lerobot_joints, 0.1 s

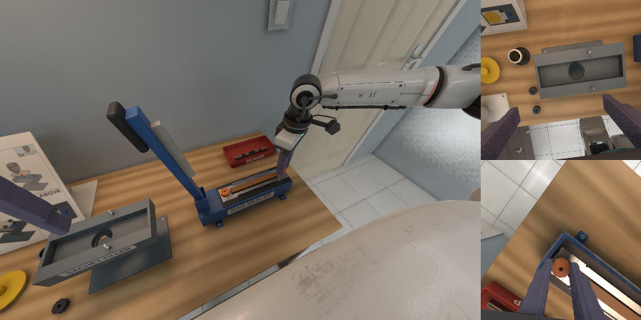R joints 109 65 -115 115 -86 79 -161, 406 -306 101, 0 0 -100, -49 87 0, 27. L joints 117 61 -88 122 115 -104 65, 340 250 271, 0 0 -100, 0 -100 0, 128. Torso joints 329. Base. Head -24 47. Camera 143 -32 518, 62 -28 -73, -41 -91 0
{"right_j1.pos": 108.9, "right_j2.pos": 64.6, "right_j3.pos": -115.3, "right_j4.pos": 114.7, "right_j5.pos": -85.9, "right_j6.pos": 79.1, "right_j7.pos": -161.2, "right_grip.pos": 21, "left_j1.pos": 116.6, "left_j2.pos": 61.1, "left_j3.pos": -87.9, "left_j4.pos": 122.2, "left_j5.pos": 115.0, "left_j6.pos": -104.1, "left_j7.pos": 64.5, "left_grip.pos": 100, "t1.pos": 329.0, "forward.pos": 0.0, "left.pos": 0.0, "turn_left.pos": 0.0, "pan.pos": -23.9, "tilt.pos": 47.1}

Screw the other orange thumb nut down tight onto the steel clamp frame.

{"right_j1.pos": 108.1, "right_j2.pos": 64.5, "right_j3.pos": -115.5, "right_j4.pos": 114.7, "right_j5.pos": -86.6, "right_j6.pos": 78.4, "right_j7.pos": -161.0, "right_grip.pos": 0, "left_j1.pos": 116.6, "left_j2.pos": 61.1, "left_j3.pos": -87.9, "left_j4.pos": 122.2, "left_j5.pos": 115.0, "left_j6.pos": -104.1, "left_j7.pos": 64.6, "left_grip.pos": 100, "t1.pos": 329.0, "forward.pos": 0.0, "left.pos": 0.1, "turn_left.pos": 0.0, "pan.pos": -24.1, "tilt.pos": 47.0}
